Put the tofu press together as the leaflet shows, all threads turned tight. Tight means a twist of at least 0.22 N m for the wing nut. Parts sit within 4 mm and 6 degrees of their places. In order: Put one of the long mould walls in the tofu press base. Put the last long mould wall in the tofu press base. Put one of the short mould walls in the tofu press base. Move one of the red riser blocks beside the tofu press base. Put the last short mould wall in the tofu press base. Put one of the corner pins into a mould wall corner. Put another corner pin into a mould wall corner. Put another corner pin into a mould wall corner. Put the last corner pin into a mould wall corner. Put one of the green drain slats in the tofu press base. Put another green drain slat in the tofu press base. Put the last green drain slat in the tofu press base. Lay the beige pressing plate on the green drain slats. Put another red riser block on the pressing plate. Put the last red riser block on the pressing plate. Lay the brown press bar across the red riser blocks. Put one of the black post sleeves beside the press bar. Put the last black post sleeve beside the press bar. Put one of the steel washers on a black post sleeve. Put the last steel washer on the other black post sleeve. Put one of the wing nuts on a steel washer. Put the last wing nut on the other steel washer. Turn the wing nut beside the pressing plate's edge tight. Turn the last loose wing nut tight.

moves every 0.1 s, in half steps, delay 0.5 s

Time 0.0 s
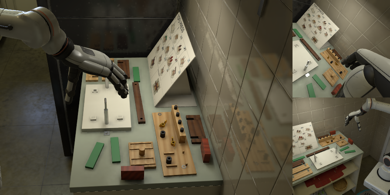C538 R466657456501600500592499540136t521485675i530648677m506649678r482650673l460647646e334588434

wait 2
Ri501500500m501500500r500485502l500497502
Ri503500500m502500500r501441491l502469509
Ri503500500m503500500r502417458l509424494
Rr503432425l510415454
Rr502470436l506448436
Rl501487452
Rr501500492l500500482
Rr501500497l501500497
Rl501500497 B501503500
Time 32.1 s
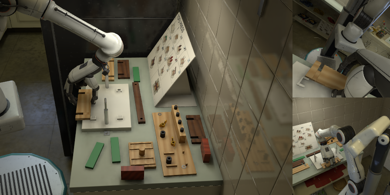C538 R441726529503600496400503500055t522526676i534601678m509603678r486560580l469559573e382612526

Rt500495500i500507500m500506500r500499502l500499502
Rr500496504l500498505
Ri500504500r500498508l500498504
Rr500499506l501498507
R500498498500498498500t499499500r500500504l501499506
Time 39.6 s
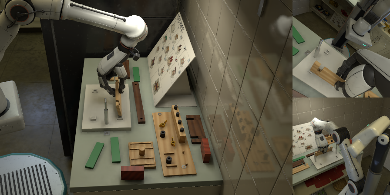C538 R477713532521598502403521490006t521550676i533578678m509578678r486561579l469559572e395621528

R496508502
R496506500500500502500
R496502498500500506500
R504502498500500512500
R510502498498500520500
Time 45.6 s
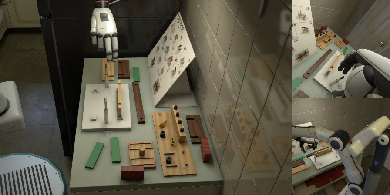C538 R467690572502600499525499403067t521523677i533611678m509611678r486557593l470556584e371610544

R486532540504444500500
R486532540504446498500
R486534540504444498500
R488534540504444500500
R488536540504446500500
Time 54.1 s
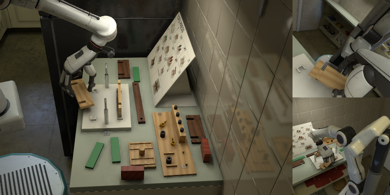C538 R438717533502600497405501469054t521527676i534603678m509603677r486561580l469560572e375609530

R500512494
hold
hold
R498498500500500500500
R498500500
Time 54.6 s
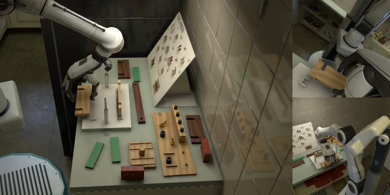C538 R441721528501600497400501493054t521527676i534603678m509603677r486561580l469560572e380611526

R500508502
R500516504502498502500
R500516502
R502512500
R500506500500498500500
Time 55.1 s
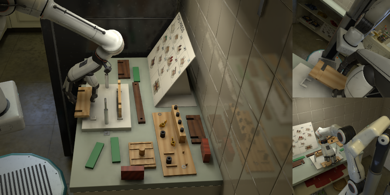C538 R441722527501600497400501495054t521527676i534603678m509603677r486561580l469560572e381612526

hold
hold
Rt500510499i500495499m500495499
Rt499500500i500499500m500499500
Rt500499500i500501500m500501500
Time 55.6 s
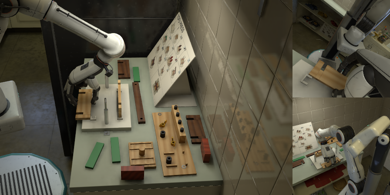C538 R442726528500600498400500494054t521527676i534603678m509604678r486561580l469560572e383613526

Rt500499500i500502500m500502500
Rt500498500i500502500m500502500
Rt500497500i500502500m500502500
Rt500495500i500505500m500505500r500499502l501497503
Rt500494500m500504500r500497509l500498504
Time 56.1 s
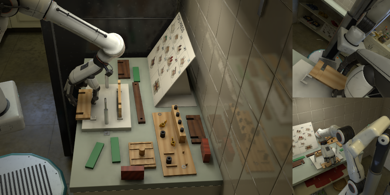C538 R441726528500600497400500493056t521526676i534604678m509604678r486561580l469560572e383613526

Rr500499507l501497508
Rt501496501r500499504l500500505
R498498498502500492500r500500503l501500503
R496492498506498480500l501500502
R490488496508498470500t500503500i500499500m500499500r500499506l501499504
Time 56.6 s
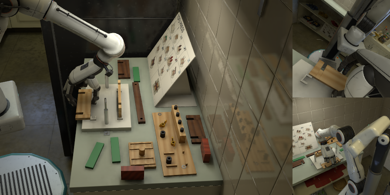C538 R441726528500600497400500493064t521524676i534609678m509609678r486560581l469558574e383613526

R484486496506498464500t500512499i499495499m500495499r500499502l501499502
R478490498504500462500t500506500i500495500m500495500r500499503l500499503
R476492500502500464500t500505500i500496500m500496500
R476496498502500464500t500503500i500496500m500496500l500500501
R476502498504500464500i500496500m500495500
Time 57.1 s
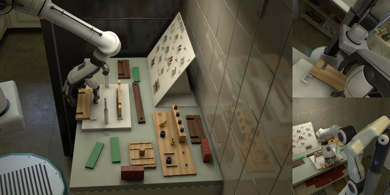C538 R442725528510599500401510492070t522519677i534610678m509611678r486558590l470556581e379611526

R476506496504500466500t500504500i500495500m500495500
R478510496502500468500t500504500i500496500m500496500
R482514498502500474500t500504500i500495500m500495500
R490514500502498484500t500504500
R498510500502498492500t499504500
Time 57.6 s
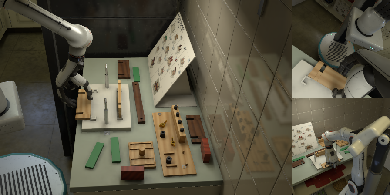C538 R438723528544590503411544493054t522529677i534604678m509604678r486557593l470555585e352602523

R506504500500500498500t500506499i500498499m500498499r500500499l501500499
R510500498t500501500i500499500m500500501r499500500l501500500
R510500500t500504499i500498500m500498500
R506494500t500509499i499496500m500495499r500501496l500501497
R504486500t500499501i500501501m500501500r500500501l500500501
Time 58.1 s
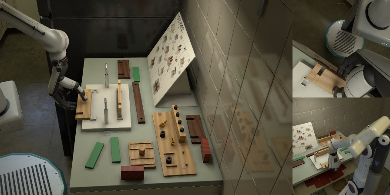C538 R435726527564576506424565494041t522534677i534597678m509596678r486557593l470555585e332601521

R504478500t500496501i500502500l500500501
R504476500
R506476500
R510476500
R514478500500500502500
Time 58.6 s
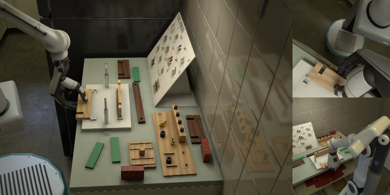C538 R437725528565576505424565494029t522543676i533593678m509593677r486557591l470556583e333601521

R516480500500500506500
R520484500500500514500
R526486502498500524500
R524492502498500528500
R520498502498500528500
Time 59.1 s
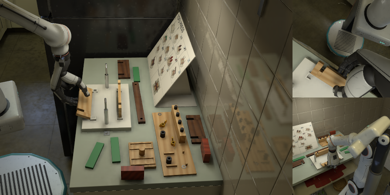C538 R439719528564576505424565494038t521537677i534596678m509597678r486557594l470556585e331601521

R510504500498500522500t500506500i500496500m500495500
R502504500498500512500
R498502500500500504500t500505500i500496500m500495500
R494502500t500504500i500496500m500494500
R494502498500500500500t500504500i500496500m500494500
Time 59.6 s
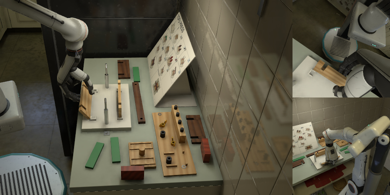C538 R444716528549587505413549493038t521537677i534596678m509597678r486557594l470556585e345601522

Rt500504500i500496500m500494500
R496500500t500504500i500496500m500494500
R494502500t500504500i500496500m500494500
Rt499504500i500496500m500494499
Rt499505500i500496500m500494499
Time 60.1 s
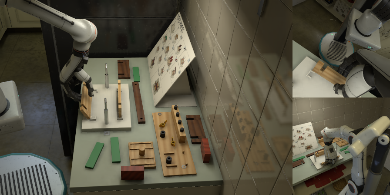C538 R443717528541591504409541493024t522544677i534590678m509589678r486557594l470556585e353602523

Rt499500500i500496501m500499500
Ri500496500
Rt500500499i500494500
Ri500494499
Rt501507498i500498499m499497498
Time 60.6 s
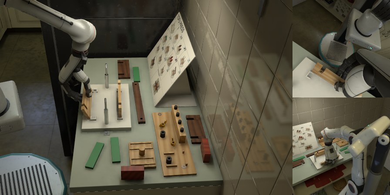C538 R443717528541591504409541493011t521550677i534584678m509581678r486557594l470556585e352602523

Rt502517495i498495497m499492496r500501496l501500497
Rt503525492i497491496m499489495r500500496l501501496
Rt503526491i497488495m499488494r500500496
Rr500500496l501501496
Rr500500496
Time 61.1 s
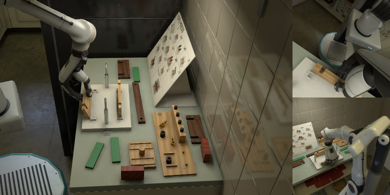C538 R443717528541591504409541493010t521548677i534578679m509580678r486557594l470556585e353602523

Rt503524492r500501496l501501497
Rr500501496l500501497
hold
R500488500r500501496l500501497
R500474500
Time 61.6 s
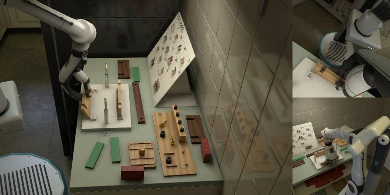C538 R443717528541591504409541493006t521552676i533579678m508579678r486557588l470557579e353602523

R504460500500500504500t502524491r499501497l500501497
R510458500498500508500
R526478500498500518500i498487495r499502498
R536502502498500526500
R536516502498500524500
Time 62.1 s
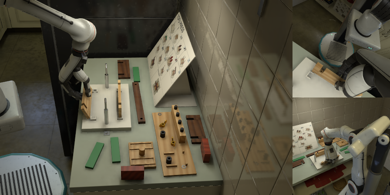C538 R443715528541591504409541493006t521552676i533580678m508579678r486559582l469559574e352602523

R526516502498500516500
R512510500498500508500
hold
hold
hold
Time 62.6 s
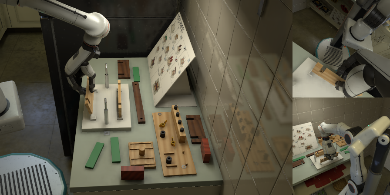C538 R448711528527596503404527492006t521552676i534579678m508580678r485560580l469559572e362604524

R498504500502500496500
R498508500504500494500
R496510498
R496508498502500498500
R496506498500500500500
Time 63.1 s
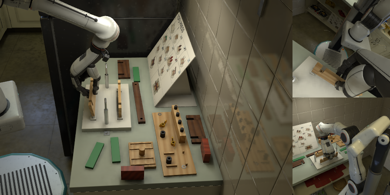C538 R450713528521598502403521492006t521552676i534579678m508580678r485560580l469559572e372607525

R496502500500500504500
R502502500500500512500
R510502500498500520500
R516506502498500526500
R518506502498500526500
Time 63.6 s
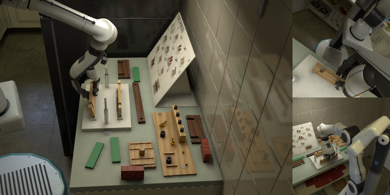C538 R450715528524597504403524492006t521552676i534579678m508580678r485560580l469559572e370607524

R512506500500500516500
hold
hold
hold
hold
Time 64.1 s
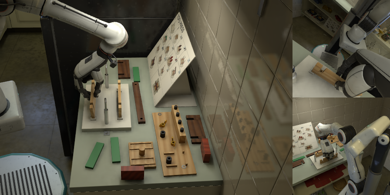C538 R452717529506600502400506492006t521552676i534579678m508580678r485560580l469559572e384614526

Rt501512497i498493498m500494498
Rt499500500i500499500m500499500
Rt500499500i500501500m500501500
Rt500499500i500502500m500502500
Rt500499499i500502499m500502499
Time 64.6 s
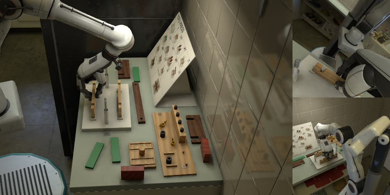C538 R452717529503600502400504492006t521552676i534579678m508580678r485560580l469559572e386615526

Rt500498500i500503500m500503500
Rt501493500i500507500m500507500r500500504l501498504
Rt501495500i500507500r500498505l500498504
Rr501496506l501497508
Rr500498507l500499505
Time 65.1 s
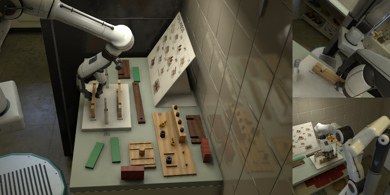C538 R452717529504600502400504492011t521549677i534581678m509582678r485560580l469559572e386615526

Rr500499506l501500504
Rr500501505l501500502
Rr500500503l501500502
Rr500500503l500500502
Rl500500502
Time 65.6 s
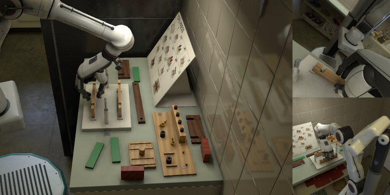C538 R452717529504600502400504492024t521544676i534589678m509589678r486557586l469556579e386615526

R498486500
R498462500l501499501
R506444508500490500500t500494500i500506500m500507500
R520436520498474500500t500488500i500512500m500512500
R532448534498458500500t500484500i500516500m500516500
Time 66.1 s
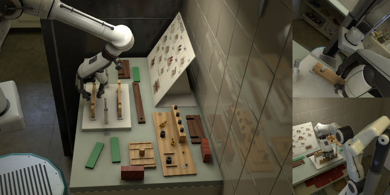C538 R452717529504600502400504492024t521544676i534589678m509589678r486557593l469556583e386615526

R542468544498448500500t500484500i500516500m500516500
R548484548498442500500
R548490548498440500500
R548490550498440498500
R546488548498440496500
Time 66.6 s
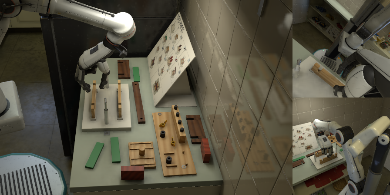C538 R455705532503600503402504479041t521535676i534598678m509598678r486557594l470555584e385614527

R546488548498440496500
R544488548498440498500
R542492548498440498500
R538494548500440496500
R532498548500440496500
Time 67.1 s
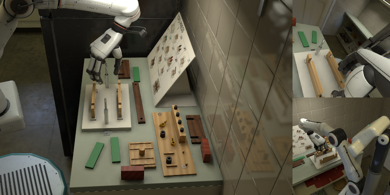C538 R468701545501600502427503431068t521522676i534611678m509611678r486557594l470555584e390619537

R528500546500440496500
R524504546500440496500
R518508546502440496500
R514514546502440496500
R508516544500440496500
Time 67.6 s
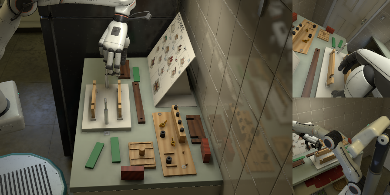C538 R479699558501600502475502403068t521522676i534611678m509611678r486557594l470555584e389621545

R504520542500442496500
R498524544502440498500
R494526544502440498500
R490530544504440496500
R488532542504442496500
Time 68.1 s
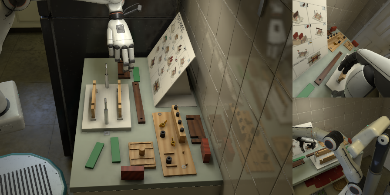C538 R485702572501600501536501407068t521522676i534611678m509611678r486557594l470555584e381616547

R488532542502442498500
R488532542502440498500
R486534542504440498500
R486532542504442498500
R488532540504444498500
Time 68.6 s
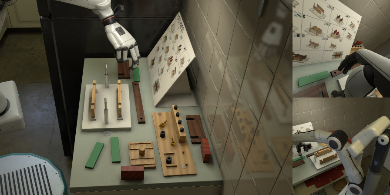C538 R484709583501600502577500436068t521522676i534611678m509611678r486557594l470555584e374612545

R490530534504452498500
R492528522504468500500
R494520512504482500500
hold
R498500498
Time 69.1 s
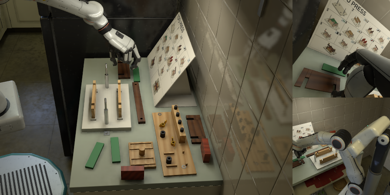C538 R481719595500600502599500487068t521522676i534611678m509611678r486557594l470555584e369609542

hold
hold
R494510498502498500500
R488520496
R490520496
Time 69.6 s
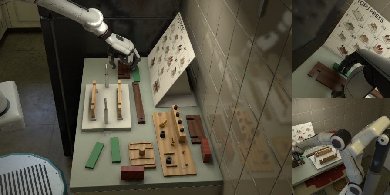C538 R479724600500600503600499508068t521522676i534611678m509611678r486557594l470555584e370609541

R494510498
R484504496
R472502496
R464502496
R466500496m500499500
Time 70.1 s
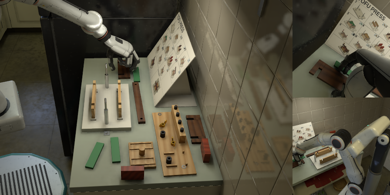C538 R478728599500600504600499509068t521522676i534611678m509611678r486557594l470555584e371609541

R480498496
R496494498
R510496500
R514502500
R510510498
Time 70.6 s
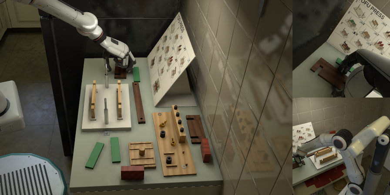C538 R473728599501600504600499509068t521522676i534611678m509612678r486557594l470555584e368608540

R504516498
R500516500
R500512500
hold
Rt500506500i500495500m501496501
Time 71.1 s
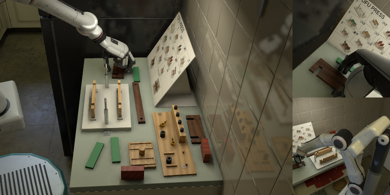C538 R473728599500600504600500509068t521522676i534611678m509611678r486557594l470555584e367608540

R496510498t500512500i500489500m501490501
Rt500504500i500499500m500500501
Rt501511499i499497500m500497500r500501497l500501498
Rt502517497i499494499m500496498r500500496l501500496
Rt502518497i499492499m500494498r500500496l501501496
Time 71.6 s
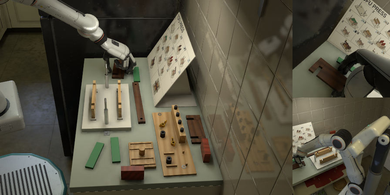C538 R474730599500600504600499509068t521521676i534611678m508610677r486557594l470555584e369609541

Rt502518497i499491499m500492499r500500496l501501496
Ri499490499r500500496l501501496
R498508496500500500500t502518497r500501496
Rm499492498r500501496l500501497
Rt501519497r500501496l500501497
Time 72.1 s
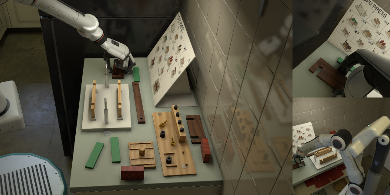C538 R474730599500600504600500509056t521528676i534606678m509605677r486557591l470556581e369609541

R496504498
R496496498r499501497l500501497
R496486498
R498476498
R498466498r500502499l500501499
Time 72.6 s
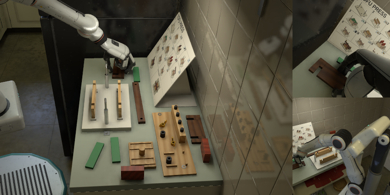C538 R474730599500600504600499509055t521528676i534605678m509604677r486558584l470558576e369609541

R498456498
R500440498
R500422498r499502499
R500408498
R498402500
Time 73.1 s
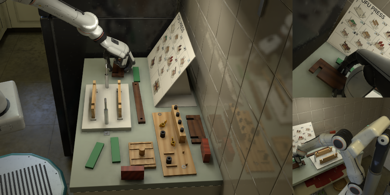C538 R474727599500600504600500509055t521528676i534606678m509604677r486559581l469559573e368608540

R498400500
R498400498
R500402498
R500408498
R500422500
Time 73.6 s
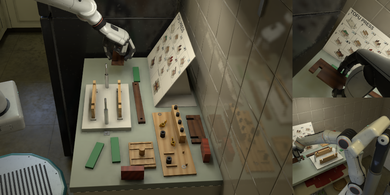C538 R474708599501600504600499509055t521528676i534606678m509604677r485561579l469560572e361605536

R500442498
R500464498
hold
hold
hold
